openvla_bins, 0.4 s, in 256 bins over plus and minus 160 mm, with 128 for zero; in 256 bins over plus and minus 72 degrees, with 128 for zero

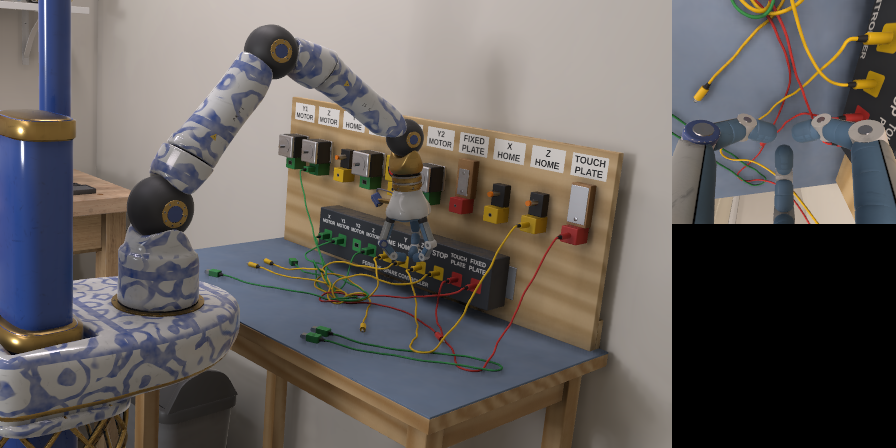R 152 73 1744, 7 96 26, 98 -12 18, 17, tips 0 -16 133, 14 8 133, -14 8 133. Base. Camera 582, 7 -97 -23

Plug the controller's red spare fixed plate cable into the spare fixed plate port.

142 138 104 125 179 145 31 128 128 128 128 128 128 128 128 128 128 128 128
